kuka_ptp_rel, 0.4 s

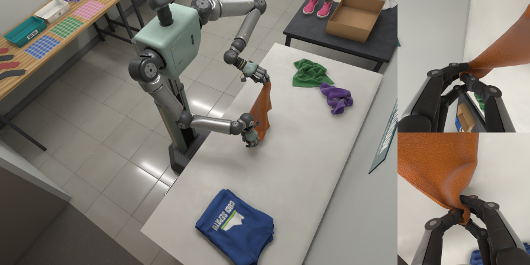R joints 21 0 -21 74 -52 -84 77, 546 -54 884, 13 0 -99, 99 -7 13, 0, tips 0 -4 142, 23 -2 143, 0 14 147, -23 -12 141. L joints 67 57 -102 143 -2 -94 101, 494 193 1167, 84 15 -52, -52 -4 -85, 1, tips 0 4 143, 23 1 142, 0 -15 149, -23 8 141. Torso joints 933. Base. Camera 873 -750 2266, -39 37 -84, 82 56 -14

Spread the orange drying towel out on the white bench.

L: GRIP(0.0)
